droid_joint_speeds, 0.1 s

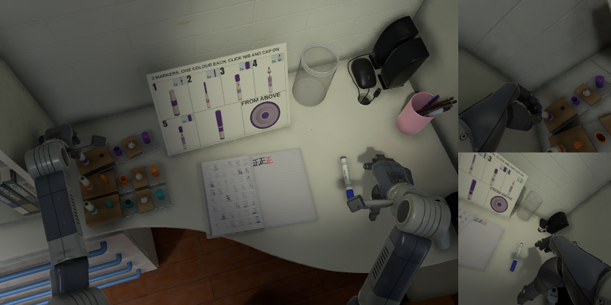R joints -57 34 52 119 -27 -98 -13, 458 -129 206, 0 0 -100, 100 0 0, 96, tips 15 -12 123, 21 106 124, 4 106 125, -13 107 122, -28 104 102. L joints 70 57 -57 59 44 -60 3, 541 580 116, 0 -2 -100, -90 -43 1, 2, tips 15 -37 125, 24 -56 126, 6 -52 125, -10 -41 62, -21 -40 56. Torso joints 580. Base. Camera 137 178 1132, 39 1 -92, 7 -100 1

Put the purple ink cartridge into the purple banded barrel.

[0.00, 0.00, 0.00, 0.00, 0.00, 0.00, 0.00, 0.00, 0.000, 0.000, 0.000, 0.000, 0.000, 0.000, 0.000, 0.000, 0.000, 0.000, 0.000, 0.000, 0.000, 0.000, 0.000, 0.00, 0.00, 0.00, -0.01, 0.00, 0.00, 0.00, 0.92, -0.001, 0.016, 0.002, 0.001, -0.023, 0.002, 0.000, -0.010, -0.001, 0.000, 0.000, 0.000, 0.000, 0.000, 0.000, 0.000, 0.000, 0.000, 0.00]
